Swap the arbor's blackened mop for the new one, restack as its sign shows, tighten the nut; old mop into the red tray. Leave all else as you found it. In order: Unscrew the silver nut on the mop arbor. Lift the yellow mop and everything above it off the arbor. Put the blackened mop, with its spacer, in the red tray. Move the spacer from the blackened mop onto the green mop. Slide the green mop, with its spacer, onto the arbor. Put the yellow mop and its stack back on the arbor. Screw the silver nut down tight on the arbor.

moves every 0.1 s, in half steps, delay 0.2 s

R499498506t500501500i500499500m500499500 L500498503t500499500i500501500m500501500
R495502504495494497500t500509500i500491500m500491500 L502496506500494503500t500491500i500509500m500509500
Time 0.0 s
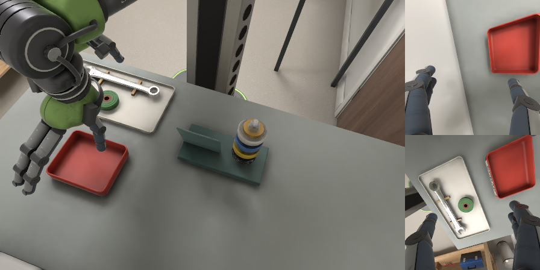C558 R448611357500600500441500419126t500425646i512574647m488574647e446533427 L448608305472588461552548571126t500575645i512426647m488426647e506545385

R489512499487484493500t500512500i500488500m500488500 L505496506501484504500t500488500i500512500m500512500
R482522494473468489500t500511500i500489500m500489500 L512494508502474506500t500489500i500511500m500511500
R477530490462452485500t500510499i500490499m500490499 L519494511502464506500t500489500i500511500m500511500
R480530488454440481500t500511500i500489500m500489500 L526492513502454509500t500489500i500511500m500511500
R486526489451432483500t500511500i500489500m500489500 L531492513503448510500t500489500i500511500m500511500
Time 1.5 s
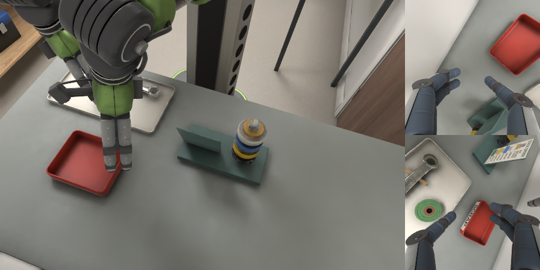C558 R452616352547580462542442430063t500460645i512540647m488540647e446552447 L472604309496590457467539586040t500529646i512472647m488472647e521556394

R545484515464416516500 L592484516516440510500t500489498i500508499m500508499
R544484516467416519500 L592484518516440510500t500500501i500502501m500502501
R544482516466418522500 L593482520516440510500t500495499i500504499m500504499
R543482515467418526500 L594482524516440510500t500488496i500510497m500510497
R543480515469420528500 L595480526517440512500t500502501i500499501m500499501
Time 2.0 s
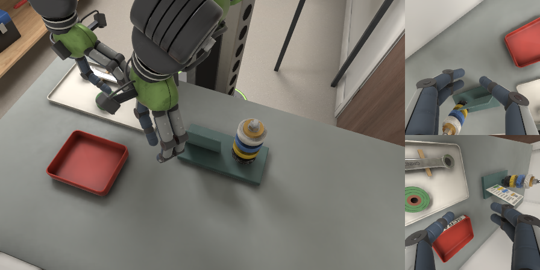C558 R461614355557578473575438479066t500458645i512541647m488541647e450556453 L490602311505595468433527569027t500522644i512478646m488478646e529560397

R543480512468420531500 L596480530519440511500t500506502
R542478510468420531500 L596480530519442511500
R542476507468420534500 L596480533520442512500
R541472506468422536500 L594478534518442513500i500499500m500499500
R540470501467424539500 L593476538518444513500
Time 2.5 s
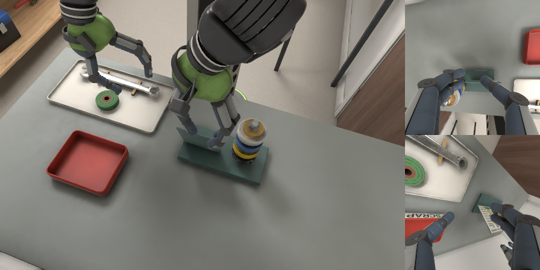C558 R469610357552585486582455535066t500458645i512541647m488541647e454559457 L509598317508598483409514539029t500523645i512478647m488478647e537563402

R543466499469426541500 L585476539517446512500
R542462495467428542500 L577478538516452510500
R539462494470438539500 L566480534513458510500
R532468495475450533500 L554482529512466508500
R523476497482466522500 L539486523508474507500
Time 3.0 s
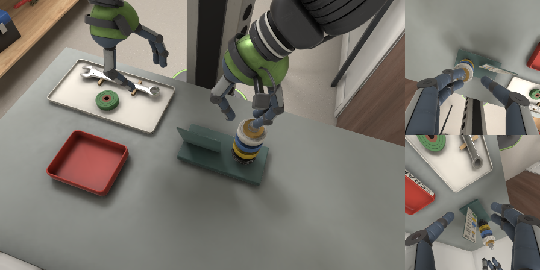C558 R476605356535593489564485575066t500458645i512541647m488541647e458560461 L524594323503600495400504509030t500524645i512477647m488477647e542565406

hold
hold
hold
hold
hold
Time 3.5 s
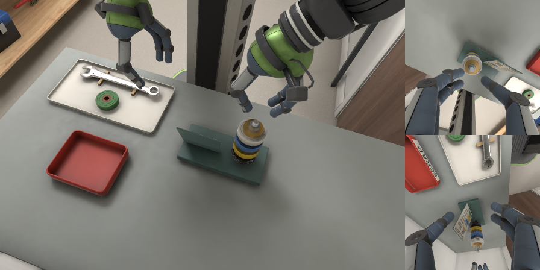C558 R480601355525596486550500587066t500458645i512541647m488541647e460561463 L530593326500600500400500495030t500524645i512477647m488477647e544566409

hold
L501498504
R499498506 L502496506
hold
R499498506 L499496506
R499498506
hold
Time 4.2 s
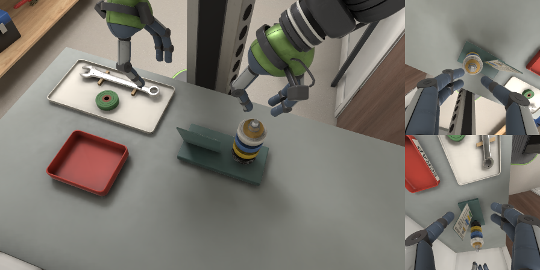C558 R480601355526596485550500587066t500458645i512541647m488541647e460561463 L531592326500600500400500495030t500524645i512477647m488477647e544566409

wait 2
R498498504 L497498503
R494498505 L493498503 B500501502
R488498507 L485498504500502500500 B499502503
R481498508500502500500 L481498505 B499504505
R476498512 L474498506500504500500 B499505507
R470498514500504500500 L467498506500504500500 B499506509
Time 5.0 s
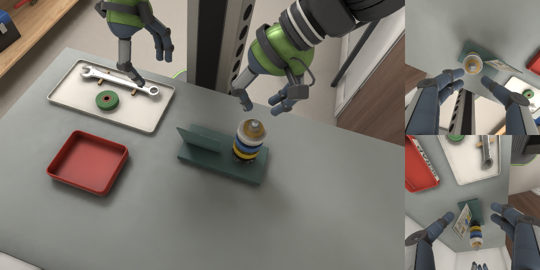C558 R480601355526596486549500587066t500458645i512541647m488541647e461562463 L531592327500600500400500495030t500524645i512477647m488477647e545566409

R463498515500504500500 L458500505500506500500 B499506510
R454498516498506501500 L449498507500506500500 B498507511
R447498520498508501500 L441498509500506500500 B498509513
R442498524500508500500 L434498510500508500500 B498510514
R438500525500508500500 L431498510498508501500 B498510515
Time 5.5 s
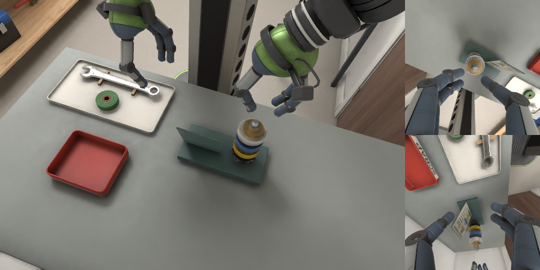C558 R481601355526596485549500587066t500458645i512541647m488541647e463563463 L532592326501600500400501495030t500524645i512477647m488477647e550566409

R433498526500508500500 L424498507498510501500 B497511517
R427500528500510500500 L416498511500510500500 B497512518
R423498529500510500500 L409498512501510502500 B497513519
R417498531500512500500 L406498511501510502500 B497514520
R413498532500512500500 L402498512500512500500 B497514522
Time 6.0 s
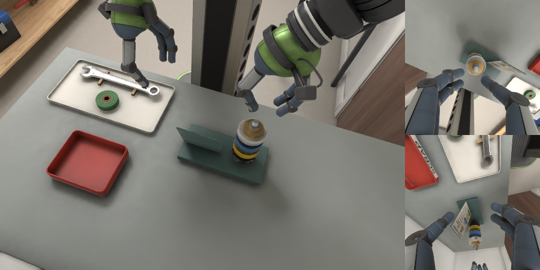C558 R482601355526596486548500587066t500458645i512541647m488541647e466565463 L533592326501600500400501494030t500524645i512477647m488477647e556566409

R411498533500512500500 L399498512498512501500 B496515522
R407500534501512502500 L394498511498512501500 B496515523
R404498537500512500500 L390496514498512501500 B496516523
R402500538500512503500 L388496514498512501500 B496516524
R399500538500514500500 L383498515500514500500 B496516524
